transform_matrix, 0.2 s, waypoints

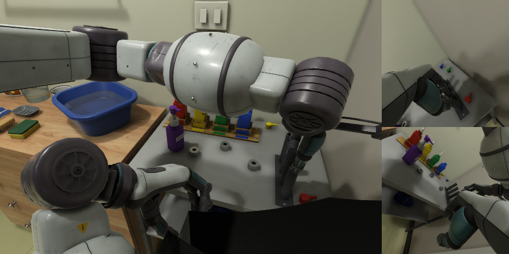R 377 -19 911, 0 -39 -92, 95 -29 12, 50, tips 22 23 154, 30 93 155, 6 93 154. L 612 -203 942, 0 -1 -100, -100 1 0, 12, tips 22 -42 153, 30 -75 154, 6 -73 155. Base. Camera 163 -145 1306, 74 37 -57, 44 -90 -2
right matrix: 0.317 0.948 0.002 0.377 0.874 -0.292 -0.388 -0.019 -0.367 0.124 -0.922 0.911; gripper: 0.050; thumb: 0.022 0.023 0.154; index: 0.030 0.093 0.155; middle: 0.006 0.093 0.154
left matrix: -0.005 -1.000 -0.003 0.612 -1.000 0.005 -0.006 -0.203 0.006 0.003 -1.000 0.942; gripper: 0.012; thumb: 0.022 -0.042 0.153; index: 0.030 -0.075 0.154; middle: 0.006 -0.073 0.155
base: 0.000 0.000 0.000

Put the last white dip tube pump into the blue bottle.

right index: 0.030 0.092 0.155; middle: 0.006 0.094 0.154
left gripper: 0.004; thumb: 0.022 -0.046 0.153; index: 0.030 -0.070 0.154; middle: 0.006 -0.068 0.154
